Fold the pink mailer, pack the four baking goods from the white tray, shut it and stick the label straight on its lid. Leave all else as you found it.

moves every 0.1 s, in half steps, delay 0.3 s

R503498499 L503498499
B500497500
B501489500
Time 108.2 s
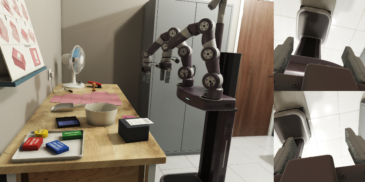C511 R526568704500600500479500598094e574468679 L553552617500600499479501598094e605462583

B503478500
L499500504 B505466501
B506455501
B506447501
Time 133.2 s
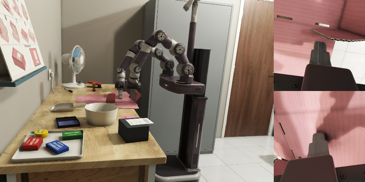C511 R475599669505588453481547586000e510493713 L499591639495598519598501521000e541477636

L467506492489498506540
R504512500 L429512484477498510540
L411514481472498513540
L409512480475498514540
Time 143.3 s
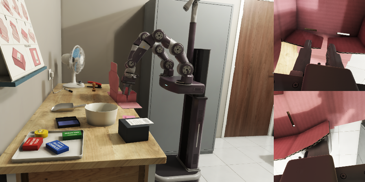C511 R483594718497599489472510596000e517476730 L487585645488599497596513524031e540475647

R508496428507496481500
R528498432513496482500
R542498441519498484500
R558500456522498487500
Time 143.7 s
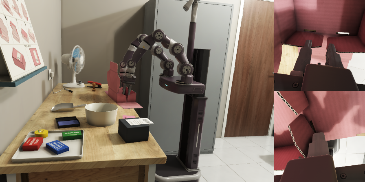C511 R478593703506599485473516595000e514482722 L487585645488599497596513524031e540475647

R563500470519498490500
R542500484510500495500
R511500498
R472500513490500503500
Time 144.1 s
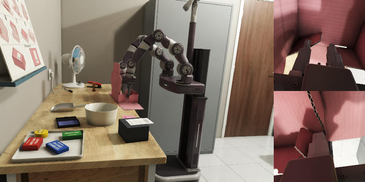C511 R485593693517599497472508596000e516483713 L487586645488599497596513523032e540475647

R444498528480502507500
R439498547475502514500
R452498565478504519500
R469498576483504517500
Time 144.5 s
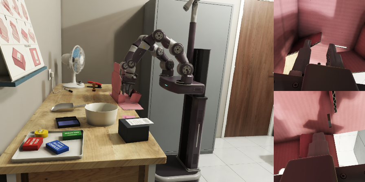C511 R488593691518598500472505596000e517483712 L487586645487599497596513523032e540475647

R480494580488502515500
R487482589482502513500 L504508500501504496500
R490468593479504511500 L504508501501508496500
R495474562485504507500 L502508501501510498500
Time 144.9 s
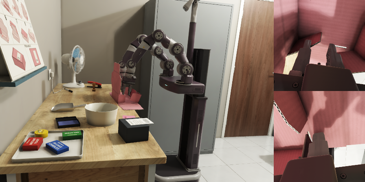C511 R477592706506598483473518595000e514480728 L487586645488599497596513524032e540475647

R500490523 L502508501501510498500
L503508499501506498497
hold
hold
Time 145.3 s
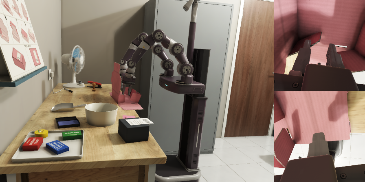C511 R475588721499596471474527592000e516477739 L487586645488599497597513520032e540475647

hold
hold
hold
hold
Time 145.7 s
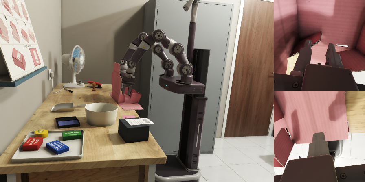C511 R475588721499596471474527593000e516477739 L487586645487599497598513517030e540475647

hold
R504498501
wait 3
L512480496504496491500
L523456491504488484500
R503498499 L529452485506482479500
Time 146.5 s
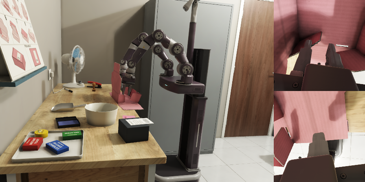C511 R476588721499596472474527593000e516476739 L487586645487599497598513517030e540475647

L534468485507480475500
L523484490507486481500
L510494495504494491500
hold
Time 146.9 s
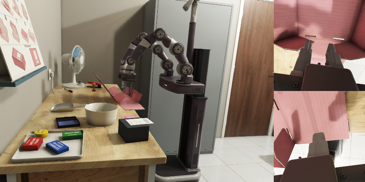C511 R476588721499596471474527593000e516476739 L491579643499600500597501526029e543472645

hold
hold
hold
L501500498
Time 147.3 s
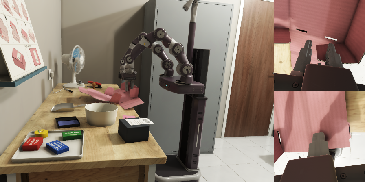C511 R476588721499596472474527593000e516476739 L493577642505600502595495530029e542473644

L501500496
hold
hold
hold
L490510531502498505500
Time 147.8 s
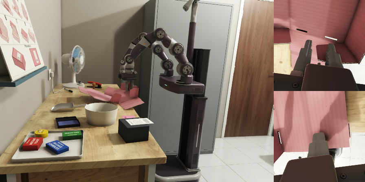C511 R476588721499596472474527593000e516476739 L493578641505600502595495530029e542473644

L479526561505498508500
L476548570505498508500
R497500497 L478564558506498507500
R482504474502496501500 L484568541504498506500
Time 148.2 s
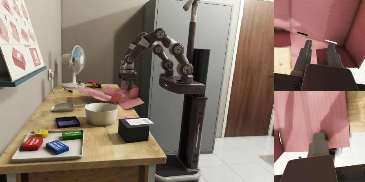C511 R476588721499596472474527593000e516476739 L491580647502600504595497531029e541474647

R466508449506494502500 L490564526502498505500
R458510435509494504500 L495554513
R458514437509494504500 L500544504
R472530455 L502536501
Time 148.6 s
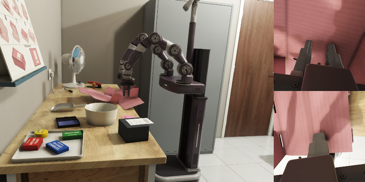C511 R472589716499596473471525592000e514479735 L487593657499600506595499532029e534482651

R485546477501498503500 L502530501
R497546492 L502516501
R500534500
R509518504500508500500 L500512500502506501500
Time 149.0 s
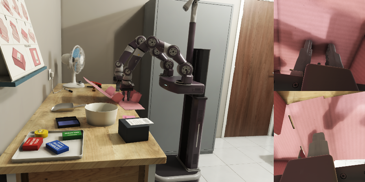C511 R465595707499597478468521593000e509486728 L487601657498600506595500532029e530487651

R518506509500514500500 L497512501502514501500
R528506511500518500500 L496512500502518501500
R530506511501518498500 L494512498502516501500
R524506509 L494512498
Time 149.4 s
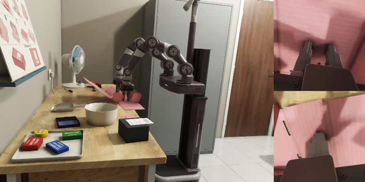C511 R466599707497597477472521594000e508488728 L487601657498600506596500528030e530488651

hold
hold
hold
R511482500501480503500
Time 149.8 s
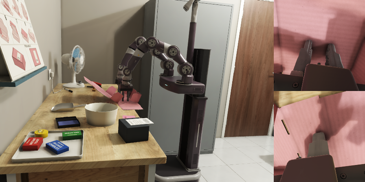C511 R469599708495597478480521596000e510486728 L486601657499600507598500522029e529488651

R513464499502456507500
R515464499502434511500
R518478503501422513500
R520486503503416514500
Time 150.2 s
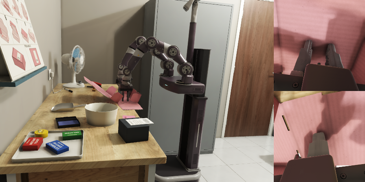C511 R471596708496597478466520592000e512483729 L486601657499600507598500522029e529488651

R520488503503414514500
R520488503503414514500
R519490505503414514500
R519490505504414512500
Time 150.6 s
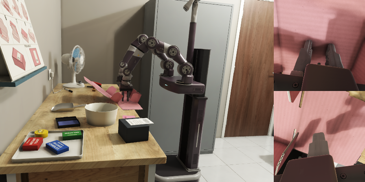C511 R475592709499598478419512558000e515480729 L486601657499600507598500522029e529488651

R521490502504416512500e506484496 Le498508499
R522490487502426511500
R523492468501440509500
R517492449501466503500
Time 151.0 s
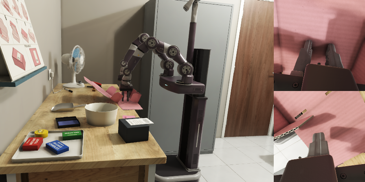C511 R479590710502598480400503508000e516478729 L486601657499600507598500522029e529488651

R510492435500486496500
R511494431507496488500
R520498435515498484500
R532504444518498486500
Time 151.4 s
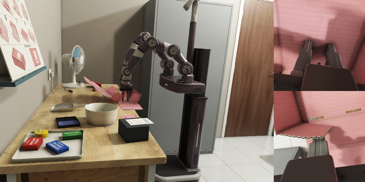C511 R483588701504598482404499472000e519476723 L486601657499600507598500522029e530489651

R544510452518498486500
R554516465518500487500
R556518476516500491500
R538514489
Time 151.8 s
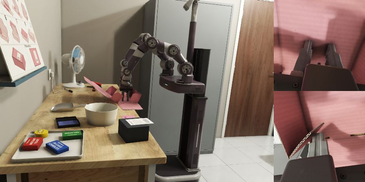C511 R488589690514599493405511471000e519479715 L486601657499600507598500522029e530488651

R510504497
R470490512490500503500
R439478526482502508500
R434480545475502514500
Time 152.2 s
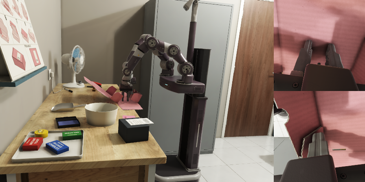C511 R497592686519598502406519472000e521481708 L486601657499600507598500522029e530489651

R446488563477502517500
R463496576483502517500
R477500577491504514500
R491502552497502507500
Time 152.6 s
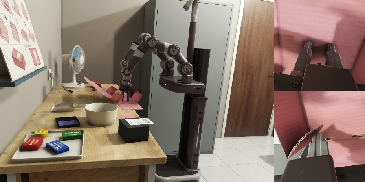C511 R485588695511599487405506471000e518478719 L486601657499600507598500522029e530488651

hold
hold
R499500497500500500500
hold
